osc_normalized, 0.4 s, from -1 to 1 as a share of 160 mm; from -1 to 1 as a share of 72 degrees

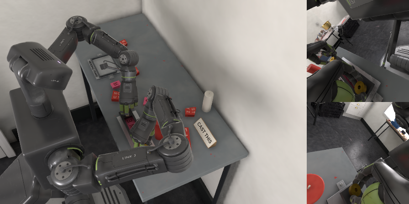R 327 -102 62, 0 0 -100, -87 -49 0, 21, tips 14 29 124, 23 66 125, 6 64 124, -10 40 62, -21 40 56. L 329 106 61, 0 0 -100, 44 90 0, 21, tips 17 -30 124, 23 -67 125, 6 -66 125, -10 -40 59, -21 -40 53. Base. Camera 78 -719 1116, 27 59 -76, 91 -42 0

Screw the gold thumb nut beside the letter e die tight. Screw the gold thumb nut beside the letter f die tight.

[0.000, -0.013, 0.000, 0.006, -0.002, -0.597, 0.88, 0.008, 0.007, -0.001, 0.000, 0.000, 0.000, 0.000, 0.000, 0.000, 0.001, 0.005, -0.025, -0.006, 0.002, -0.017, 0.002, -0.014, -0.002, 0.000, 0.003, -0.631, 0.89, 0.004, -0.060, -0.042, -0.002, 0.035, -0.017, -0.005, 0.033, -0.017, -0.005, -0.010, -0.010, -0.002, -0.005, -0.007, 0.000, 0.000, 0.000]
